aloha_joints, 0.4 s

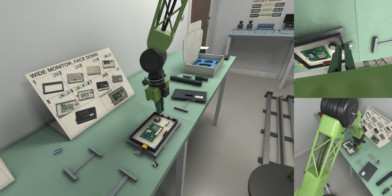R joints 10 43 115 4 26 -160, 753 -109 839, -7 4 -100, -55 -84 0, 10. Torso joints 637. Base. Camera 762 425 1246, 7 -85 -52, -100 -4 -8
[0.166, 0.752, 2.007, 0.067, 0.460, -2.789, 0.10, 0.637, 0.000, 0.000, 0.000]

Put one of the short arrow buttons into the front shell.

[0.166, 0.756, 2.007, 0.067, 0.456, -2.790, 0.06, 0.637, 0.000, 0.000, 0.000]
